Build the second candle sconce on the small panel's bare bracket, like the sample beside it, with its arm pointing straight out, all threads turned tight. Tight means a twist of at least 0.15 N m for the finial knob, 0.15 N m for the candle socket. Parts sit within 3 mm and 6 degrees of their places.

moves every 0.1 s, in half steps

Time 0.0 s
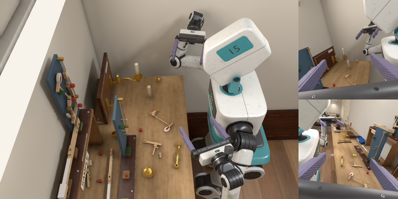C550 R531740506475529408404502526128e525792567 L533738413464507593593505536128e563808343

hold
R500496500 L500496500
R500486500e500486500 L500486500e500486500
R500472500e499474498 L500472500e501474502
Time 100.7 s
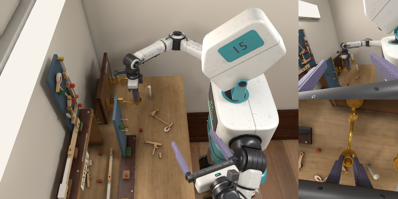C550 R465789491500600500513500599028e521734540 L524702374465507593594505535128e553772304

R501500502500606500500
R501500502500606500500
R501500502500604500500
R501500502500604500500
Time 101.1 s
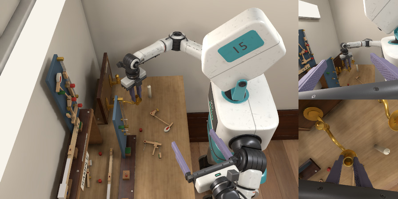C550 R465789491500600500579500561028e521734540 L524702374465507593594505535128e553772304

R501500502500606500500
R501500502500608500500
R501500502500608500500
R502500501500608500500
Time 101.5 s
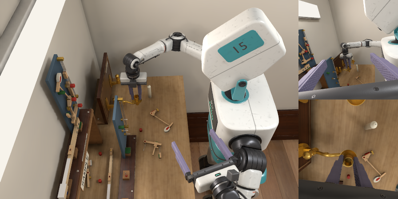C550 R465789492500600500599500487028e521735540 L524702374465507593594505535128e553772304

R502500499500600500500e498496499
R502500499500562500500
R500500500500522500500
hold
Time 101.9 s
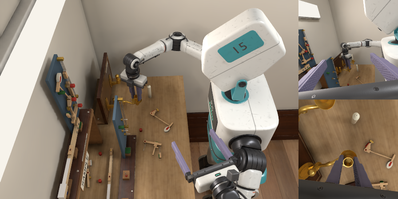C550 R465789492500600500588500452028e521735540 L524702374465507593594505535128e553772303

hold
R500500500500502500516
hold
hold
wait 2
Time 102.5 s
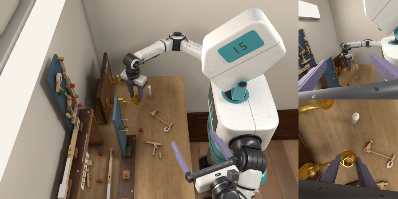C550 R465789492500600500587500451044e521735540 L524702374465507593594505535128e553772303

hold
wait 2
R502470499500496500500
R503444503501488502500
R512448513502458508500
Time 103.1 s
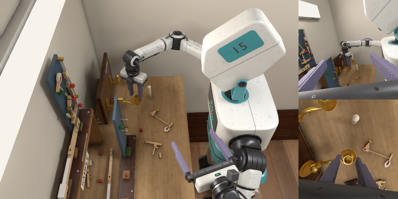C550 R465783492499600500589501455044e521733540 L524702374465507593594505535128e553772303

R524468526506428513500
R532484541508414514500
R538494545512410513500
R543504550514410513500
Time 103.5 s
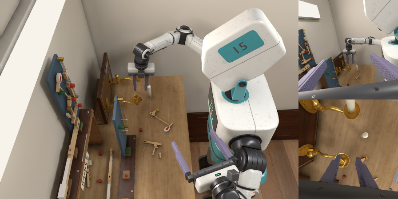C550 R472778500488599503598512514044e531731549 L524702374465507593594505535128e553772303

R546510551516410512500
R546518551520410511500
R541522551522412512500
R534528546524414510500
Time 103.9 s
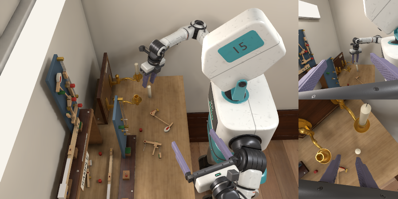C550 R481782511475597505566513573044e552731559 L524702374465507593594505535128e553772303

R526530540526416509500
R516528529523430508500
R509522518518450505500
R505512509511474503500
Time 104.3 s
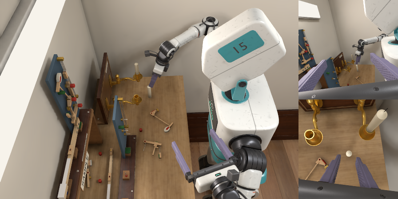C550 R486788518467594506520501598044e566729562 L524702374465507593594505535128e553772303

hold
hold
hold
R492522500
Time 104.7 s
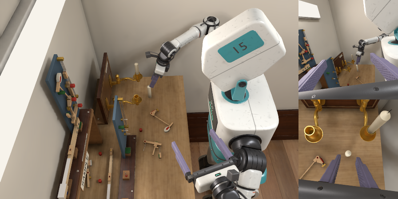C550 R486788518466594506517500599044e566729562 L524702374465507593594505535128e553772303

R484542502
R482552503
R482550503
R484546502
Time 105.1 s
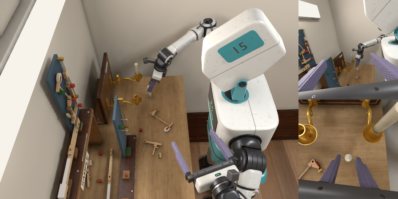C550 R482799519466594506517499598044e563731561 L524702374465507593594505535128e553772303

R486538502
R490532501
R492524500
R494514502
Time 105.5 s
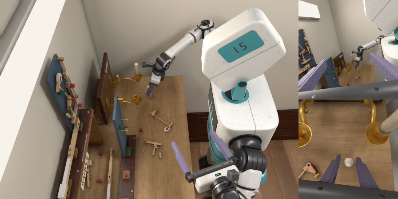C550 R479806519466594506517500598044e561733561 L524702374465507593594505535128e553772303

hold
hold
R502498499500500500460
R502500499500500500460
R500500500500500500460
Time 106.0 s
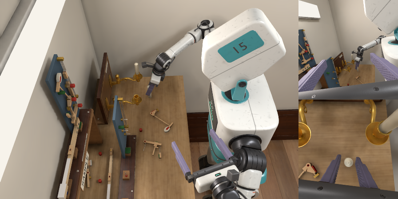C550 R480806519466594506517500598032e561733561 L524702374465507593594505535128e553772303

R500500500500500500468
hold
hold
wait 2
R498470494500498500500
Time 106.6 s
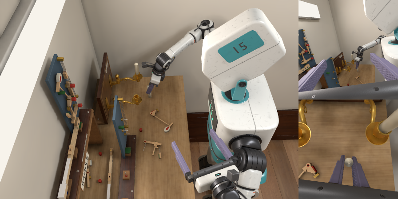C550 R480806519466594506517500599020e561733561 L524702374465507593594505535128e553772303

R494438487500496500500
R488418474500496500500e474484497
R481412462500494500500e458486491
R472410454500494500500e444494487
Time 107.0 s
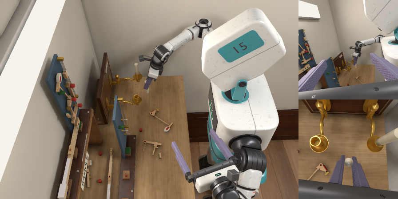C550 R476787512465594505513500599020e556731560 L524702374465507593594505535128e553772303

R468416447500494500500
R465420443502494499500
R465428441502494499500
R466446447500496500500
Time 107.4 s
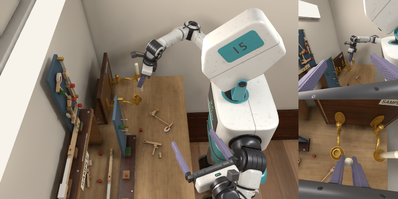C550 R469771500466594504509499600020e540729554 L524702374465507593594505535128e553772303

R470466454499496502500
R474486460499496502500
R478500467501496502500
R486506479
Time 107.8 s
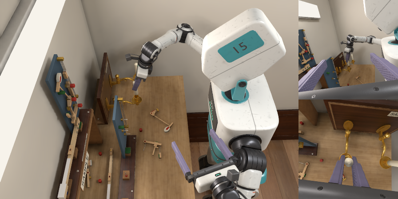C550 R464768492465594503506499600020e530728548 L524702374465507593594505535128e553772303

hold
R500500500
hold
R500500500
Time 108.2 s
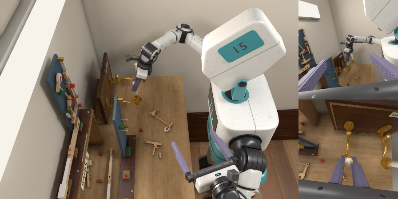C550 R464768492465594503506499600020e529728548 L524702374465507593594505535128e553772303

R500508500
R501516502
R501520502
R500522500
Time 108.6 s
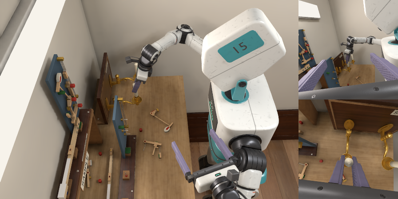C550 R464772492465594503506499600020e530729548 L524702374465507593594505535128e553772303

R500522500
R500520500
R500522500
R500522500
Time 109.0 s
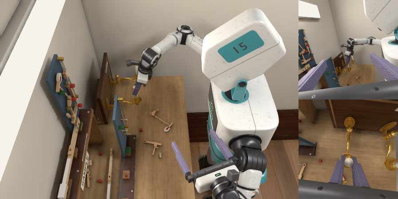C550 R464777491465594503506499600020e530731548 L524702374465507593594505535128e553772303

R500512500
R501504502
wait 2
R500502500500500500528
hold
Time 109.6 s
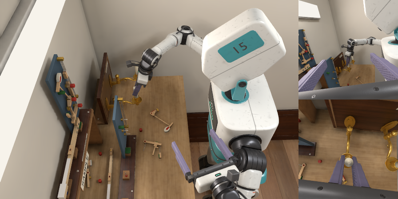C550 R464777492464593503506500600020e531732549 L524702374465507593594505535128e553772303

hold
hold
R498500501
hold
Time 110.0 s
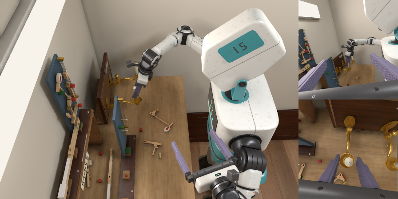C550 R464778492465593503506499600048e531732549 L524702374465507593594505535128e553772303

hold
hold
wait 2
R499506498505474495500
R501512498510444491500
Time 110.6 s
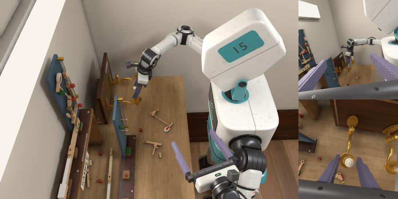C550 R463779491467594500492497600048e531732549 L524702374465507593594505535128e553772303

R501518498513426488500e505498505
R503520497515414485500e498496499
R501518498515408485500e490500493
R504520499515408485500e485498490
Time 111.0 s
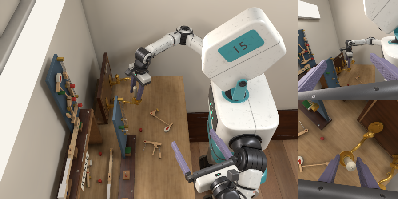C550 R464783491479598493434491574048e530732548 L524702374465507593594505535128e553772304

R504520499515408487500e479500485
R502518499515408487500
R502518501517408485500
R503518503515412487500
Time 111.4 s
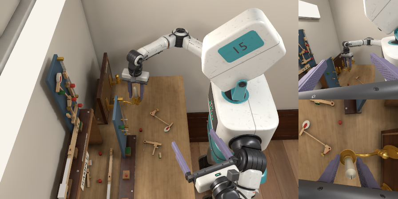C550 R465787491495600495401495514048e525732544 L524702374465507593594505535128e553772303

R501514504512430490500
R501510504509450493460
R501506502505472496460
R500502500502488499460
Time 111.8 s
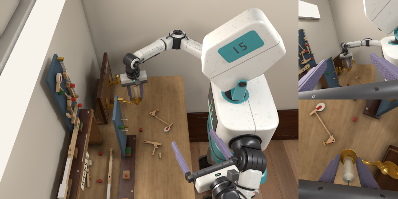C550 R465789492500600500402500482036e521732541 L524702374465507593594505535128e553772303

hold
R500500500500500500472
hold
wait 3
R500500500500540500500
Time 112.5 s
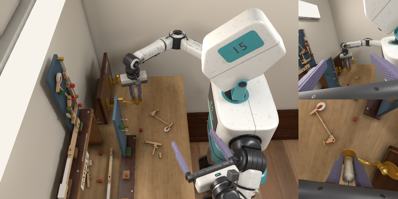C550 R465789492500600500401500484028e521732541 L524702374465507593594505535128e553772303

R500500500500578500500
R500500500500592500500
R500500500500594500500
R500500500500596500500
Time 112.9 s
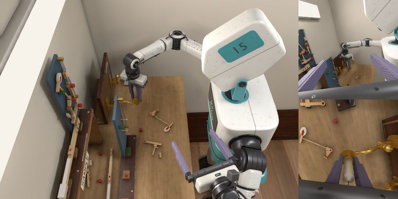C550 R465789491500600500413500550029e521733540 L524702374465507593594505535128e553772303

R500500500500596500500e500498500
R500500500500594500500
R500500500500594500500
R500500500500594500500
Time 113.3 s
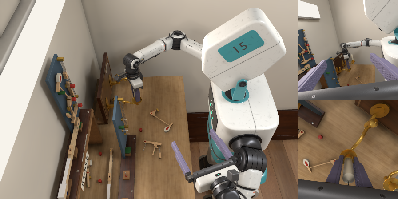C550 R465789491500600500466500594028e521733540 L524702374465507593594505535128e553772304

R500500500500588500500
R501500502500556500500
R501500502500522500500
hold
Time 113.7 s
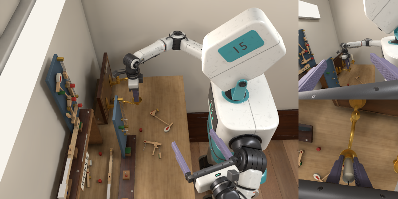C550 R465789491500600500499500600028e521733540 L524702374465507593594505535128e553772304

hold
R498500501500500500516
hold
hold
R500500500
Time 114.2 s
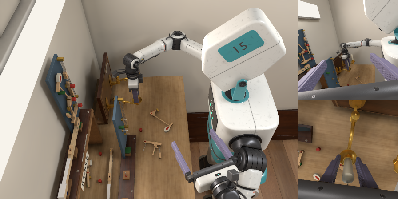C550 R465789492500600500499500600044e521733540 L524702374465507593594505535128e553772304

hold
hold
R473502499
R444504499500500500497
R427504500
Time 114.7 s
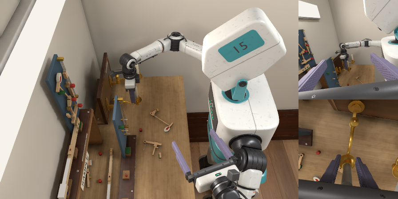C550 R459789492501600500499500600044e518733537 L524702374465507593594505535128e553772304

R421504500
R419504500
R421506500501502502495
R432504501
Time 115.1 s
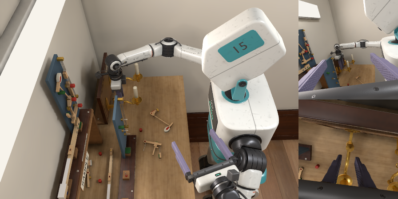C550 R442790491501600499500501600038e508732525 L524702374465507593593505535128e553772304

R448502500501500504462
R471500500501498504500
hold
R486500502
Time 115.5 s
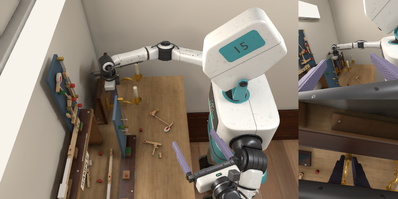C550 R437791491502600500499500600021e505731518 L524702374465507593594505535128e553772304

hold
hold
R486500502502538506500
R486500502502576506500
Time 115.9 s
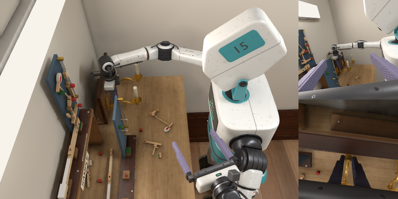C550 R437791491502600500509500600022e505731518 L524702374465507593594505535128e553772304

R488500503501592504500
R491500505501596504500
R495500504502596501500
R497500503502596501500
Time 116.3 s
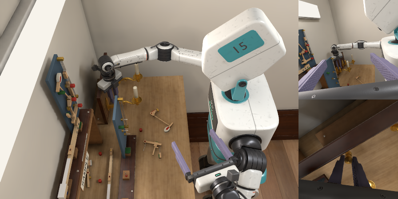C550 R435791491500600500570500571022e504732518 L524702374465507593594505535128e553772304

R499500502500596500500
R501500502500594500500
R500500500500594500500
R502502499500588500500
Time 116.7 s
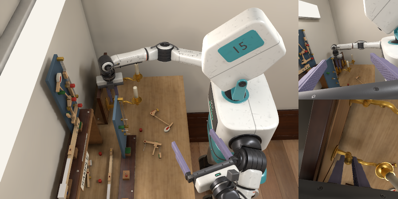C550 R435791492500600500600500509022e505733518 L524702374465507593594505535128e553772304

R500502500500556500500
R500502500
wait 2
R500502500500502500516
hold
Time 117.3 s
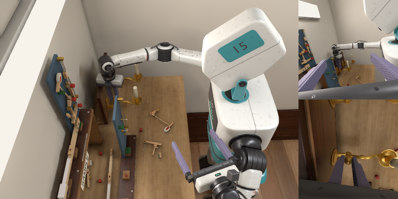C550 R435791492500600500599500484021e505733518 L524702374465507593594505535128e553772304

hold
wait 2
R500500500500500500500
hold
hold
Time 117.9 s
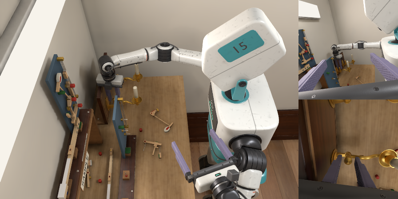C550 R435791491500600500599500484037e505733518 L524702374465507593594505535128e553772304

R500472500
R500446500
R505440495501500504500
R509448489500500508509
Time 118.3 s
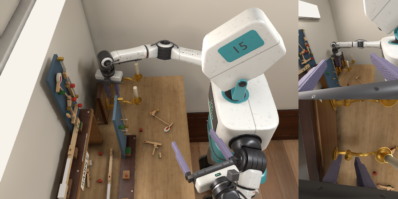C550 R435782491499600500599501484037e505729518 L524702374465507593594505535128e553772304

R521446479499500513500e518480532
R537440469501500516519e522476542
R551438459501500518500e527486542
R561438450501500518515e522484533
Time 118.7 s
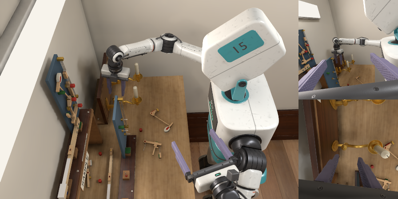C550 R443769485486599501598514484056e509725527 L524702374465507593594505535128e553772303

R564444447501500516500e517484522
R562448447500500515500e513478515
R552462456499500513500e512470511
R539472468500500508500e508472506
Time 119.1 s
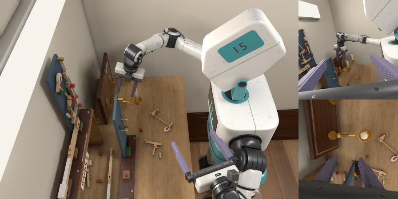C550 R456758474474596502595526484060e513720531 L524702374465507593594505535128e553772303

R522488483
R507496494
hold
hold
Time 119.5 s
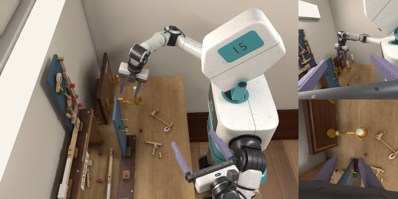C550 R458757472473596502595527484060e513718531 L524702374465507593594505535128e553772303

hold
hold
hold
hold
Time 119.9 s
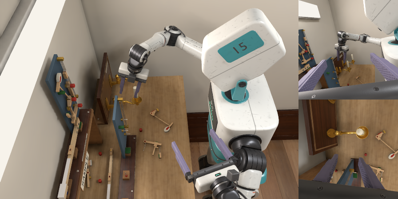C550 R458757472473596502595527484060e513718531 L524702374465507593594505535128e553772303

hold
hold
hold
hold
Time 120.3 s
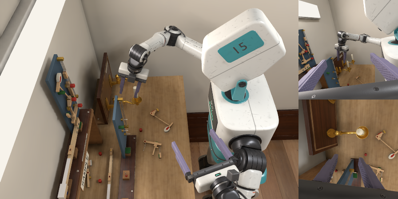C550 R458757472473596502595527484060e513718531 L524702374465507593594505535128e553772303

done
